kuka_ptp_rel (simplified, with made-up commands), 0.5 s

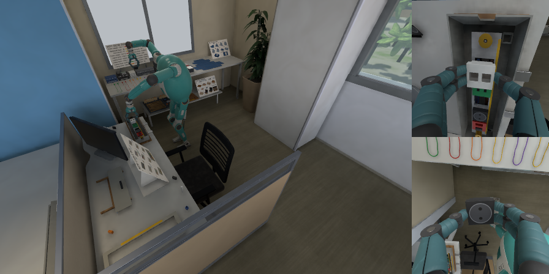R joints 104 116 -75 126 -65 97 27, 286 -401 1109, 0 -1 -100, -99 -13 0, 42, tips 0 -29 145, 12 29 146, -12 30 146. L joints 97 55 -112 79 -80 50 -139, 567 272 829, 15 1 -99, -99 0 -15, 42, tips 0 30 145, 12 -29 146, -12 -29 146. Torso joints 478. Base. Camera 660 1864 1815, -38 -65 -66, -85 53 -3

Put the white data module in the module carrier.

R: PTP_REL {A1 -0.04, A2 -0.03, A3 -0.04, A4 -0.11, A5 -0.04, A6 -0.03, A7 -0.10}
R: GRIP(26.8)
L: PTP_REL {A1 -1.57, A2 -1.13, A3 1.17, A4 -2.64, A5 2.70, A6 1.31, A7 -2.46}
L: GRIP(27.3)
